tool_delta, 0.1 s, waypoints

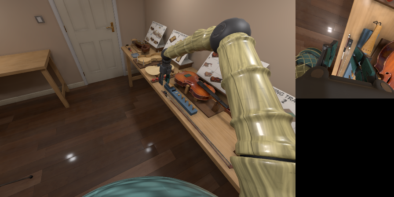R 138 587 841, -1 100 -1, 89 1 45, 50. Base. Head -5 43. Camera 707, 0 68 73, 100 0 0

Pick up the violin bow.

R494527566500500500500 B500500500 E503501
